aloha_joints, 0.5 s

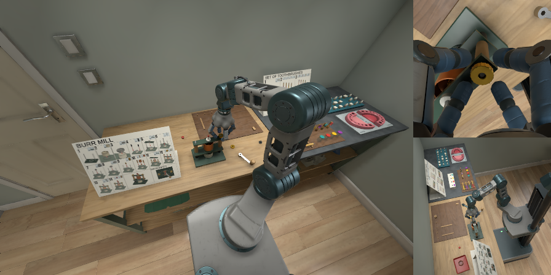R joints 57 -71 6 112 0 62 -165, 471 -62 998, 0 0 -100, -100 3 0, 41, tips 0 -30 157, 30 0 157, 0 30 157, -30 0 157. Torso joints 594. Base. Head -15 50. Camera 14 143 1561, 62 -17 -76, -26 -97 0
[1.000, -1.232, 0.098, 1.962, -0.005, 1.083, -2.877, 0.25, 0.000, -0.030, 0.157, 0.030, 0.000, 0.157, 0.000, 0.030, 0.157, -0.030, 0.000, 0.157, 0.594, 0.000, 0.000, 0.000, -0.264, 0.871]

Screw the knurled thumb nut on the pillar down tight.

[0.996, -1.228, 0.097, 1.963, -0.006, 1.084, -2.839, 0.10, 0.000, -0.017, 0.157, 0.018, 0.000, 0.157, 0.000, 0.017, 0.157, -0.018, 0.000, 0.157, 0.594, 0.000, 0.000, 0.000, -0.265, 0.870]
